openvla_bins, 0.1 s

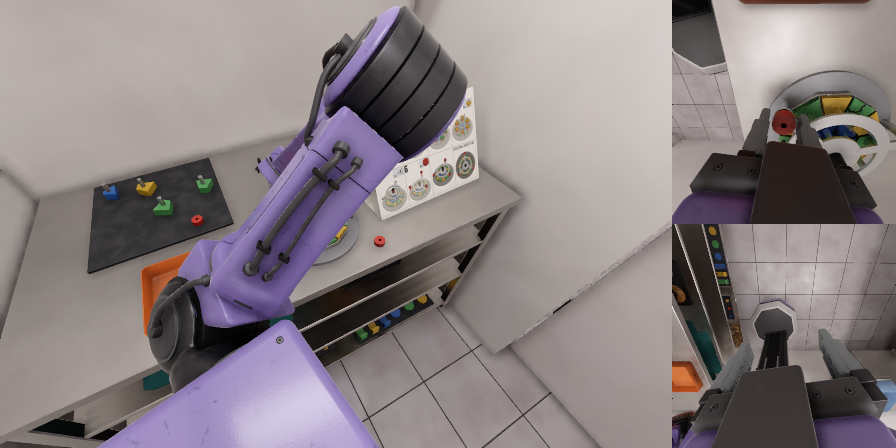R 371 166 178, 0 67 74, 62 59 -53, 94. L -101 39 685, 0 67 74, -28 -71 64, 39. Base. Head 52 48. Camera 628, 0 -67 -74

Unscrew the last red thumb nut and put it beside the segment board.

128 128 128 128 128 128 255 128 128 128 128 157 160 107 128 128 128 128 128
